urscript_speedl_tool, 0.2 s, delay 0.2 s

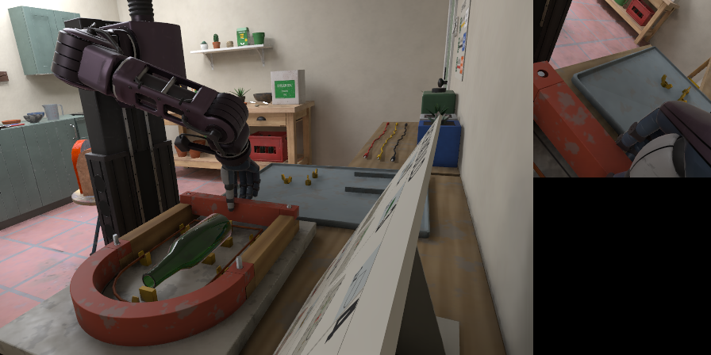R -79 245 648, -8 100 -2, 19 3 98, 22, tips 15 24 107, 19 61 109, 2 57 109, -11 54 105, -24 70 92. Base. Camera 321, -2 29 96, 100 6 0

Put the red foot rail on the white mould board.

speedl(in_tool([0.001, -0.001, 0.025, -0.01, -0.01, 0.00]), a=5)
rq_move(231)
set_thumb([0.000, 0.000, 0.000])
set_index([0.000, 0.000, 0.000])
set_middle([0.000, 0.000, 0.000])
set_ring([0.000, 0.000, 0.000])
set_little([0.000, 0.000, 0.000])
set_base([0.000, 0.000, 0.00])
